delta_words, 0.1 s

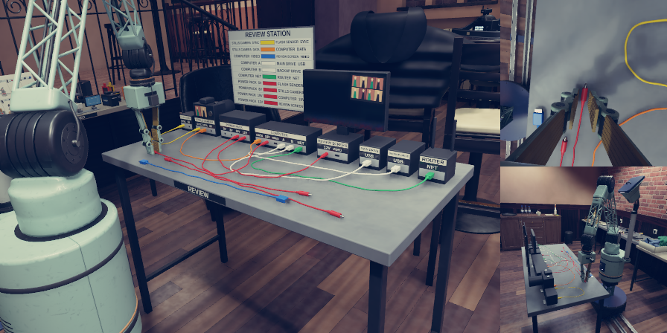R -404 440 1431, 0 100 0, 66 0 75, 21. Base. Camera 466, -3 36 93, 100 8 0

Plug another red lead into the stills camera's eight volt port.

R left 1 away 1 close 21 B500500500
